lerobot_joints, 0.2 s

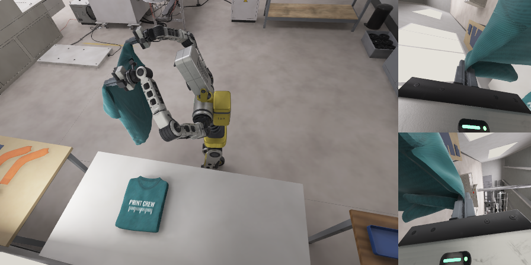R joints 151 36 -95 85 -100 76 -39, 501 -172 763, 96 1 -27, 27 0 96, 3. L joints 151 38 -96 87 -100 75 -39, 499 191 762, 96 0 -26, -26 -1 -96, 3. Torso joints 485. Base. Camera -48 930 1391, 10 -58 -81, -100 -8 -6
{"right_j1.pos": 150.7, "right_j2.pos": 35.7, "right_j3.pos": -95.2, "right_j4.pos": 85.4, "right_j5.pos": -100.2, "right_j6.pos": 75.6, "right_j7.pos": -38.7, "right_grip.pos": 2, "left_j1.pos": 151.5, "left_j2.pos": 38.3, "left_j3.pos": -96.1, "left_j4.pos": 86.8, "left_j5.pos": -100.2, "left_j6.pos": 75.4, "left_j7.pos": -39.2, "left_grip.pos": 2, "t1.pos": 484.6, "forward.pos": 0.0, "left.pos": 0.0, "turn_left.pos": 0.0}

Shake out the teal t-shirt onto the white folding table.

{"right_j1.pos": 150.9, "right_j2.pos": 35.8, "right_j3.pos": -95.1, "right_j4.pos": 85.7, "right_j5.pos": -100.3, "right_j6.pos": 75.7, "right_j7.pos": -38.5, "right_grip.pos": 1, "left_j1.pos": 151.7, "left_j2.pos": 38.5, "left_j3.pos": -96.0, "left_j4.pos": 87.0, "left_j5.pos": -100.1, "left_j6.pos": 75.5, "left_j7.pos": -39.2, "left_grip.pos": 0, "t1.pos": 484.6, "forward.pos": 2.9, "left.pos": 0.0, "turn_left.pos": 0.1}
